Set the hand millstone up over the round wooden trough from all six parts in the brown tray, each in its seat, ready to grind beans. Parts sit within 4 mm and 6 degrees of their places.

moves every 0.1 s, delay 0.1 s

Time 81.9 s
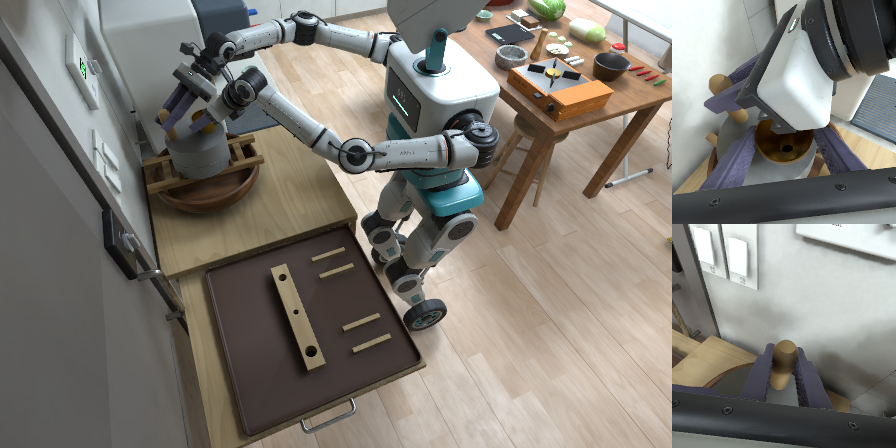C551 R379673478437554444433500574028e474649569 L403679492433564536547499588075e511668441

hold
R500500500501500500527 L500501500499500500524
hold
hold
L500500500
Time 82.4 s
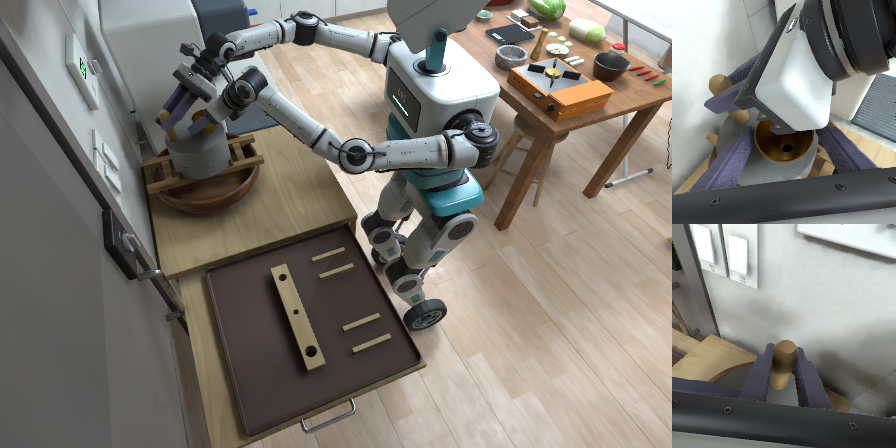C551 R379673478437554444433499574040e474649569 L403679492433565536547499588099e511668441

hold
hold
R502499501 L502498499
R506496505 L506494497
R510491510 L512489494
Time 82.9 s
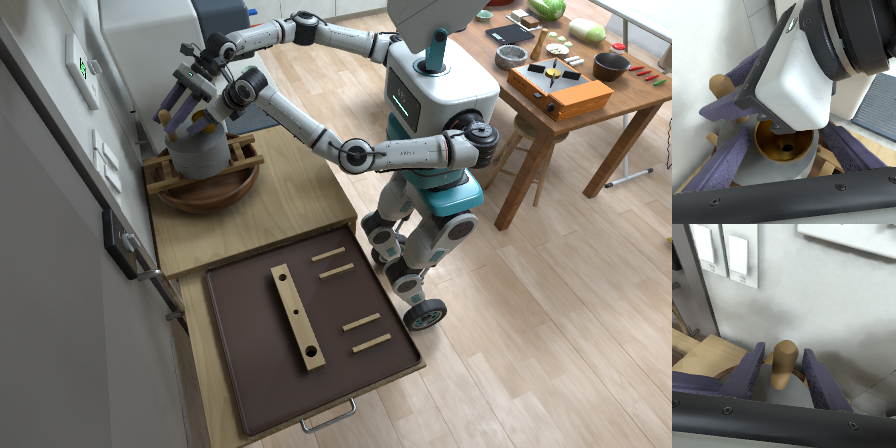C551 R380673479437554444433499574055e474648571 L404678492433565536547500588099e511668439

R517485515 L518482491
R522480520 L524477488
R526477524500500499500 L529473486
R528476525e513486532 L530472485
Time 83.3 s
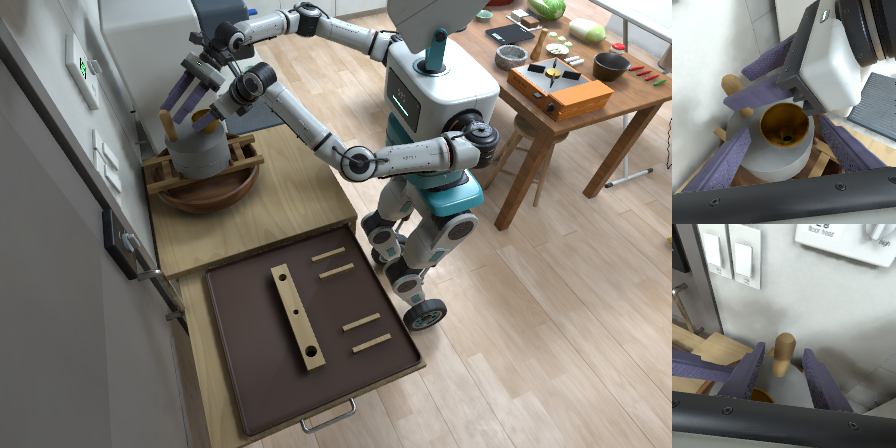C551 R388666486437554444433499574055e477644583 L413670488432564536546500589099e513668430

R526477523e514487529 L528473485
R522481520 L524477487
R517486515 L518483491
R511490509 L511489494
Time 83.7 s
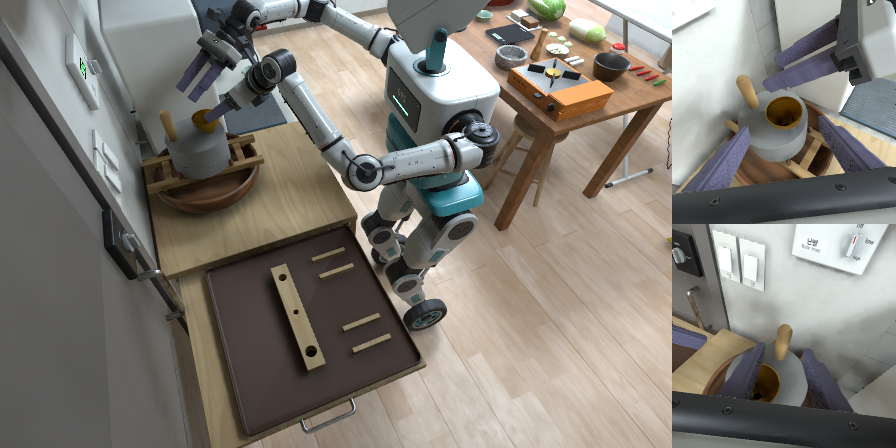C551 R398656495437554444433499575055e483640593 L424659481432564536546500589099e515666424

R505496504 L505494497
R501499501500500500500
hold
hold
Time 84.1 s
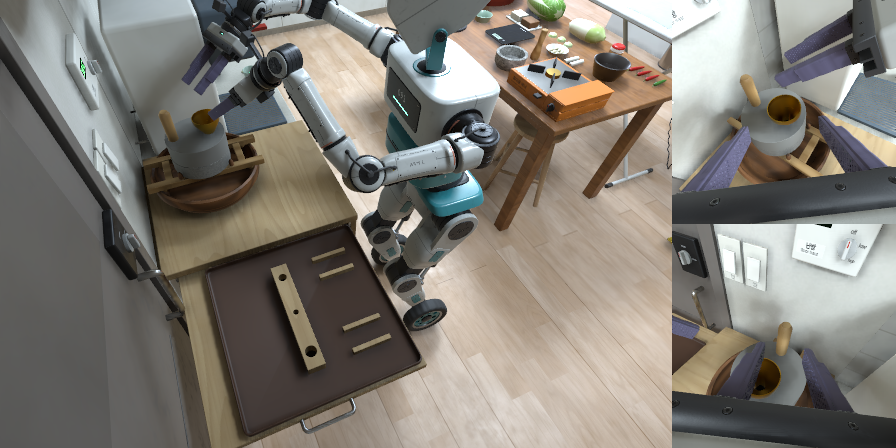C551 R401655497437554444433499574055e483640595 L426657480433565536547499588099e515665423

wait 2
L500501501
hold
L500500501
hold
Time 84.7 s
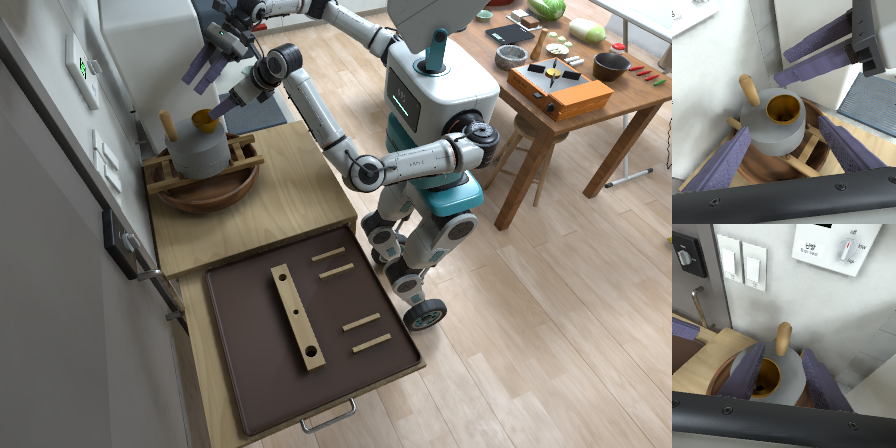C551 R401655497437554444433499574055e483640594 L426657481433565536547499588099e515665423

hold
hold
hold
hold
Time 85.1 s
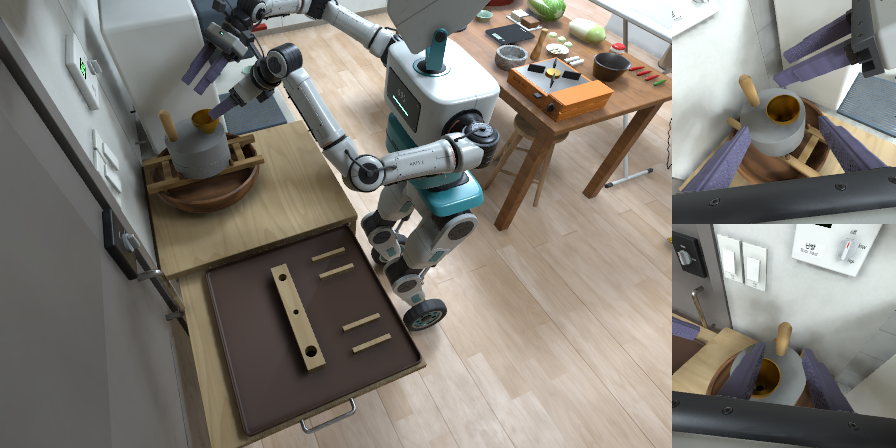C551 R401655497437554444433499574055e483640594 L426657481433565536547499588099e515665423

hold
hold
hold
hold
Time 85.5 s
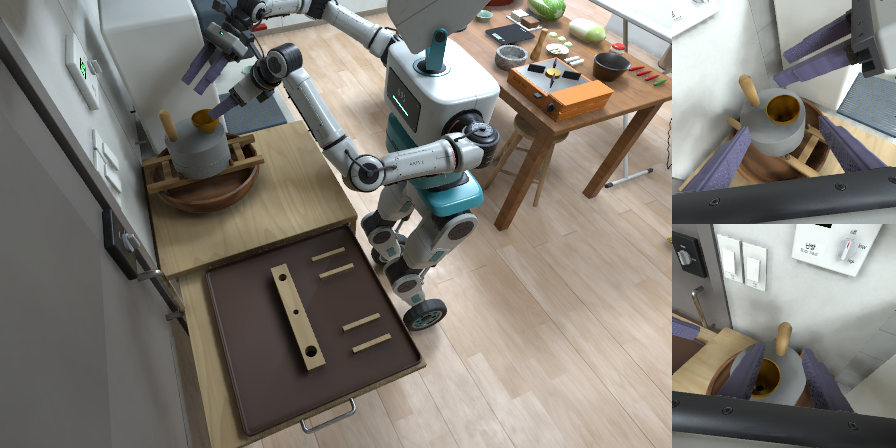C551 R401655497437554444433499574055e483640594 L426657481433565536547500588099e515665423

done
